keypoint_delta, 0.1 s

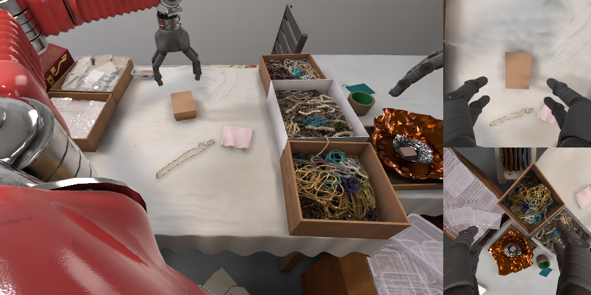R 357 224 274, 0 100 0, -70 0 72, 126, tips 18 -74 147, 18 74 147, -18 74 147, -18 -74 147. L -137 398 629, -1 100 0, 97 1 25, 100, tips 18 58 147, 18 -58 147, -18 -57 147, -18 57 146. Camera 544, 0 77 64, 100 0 0

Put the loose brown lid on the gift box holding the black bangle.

done
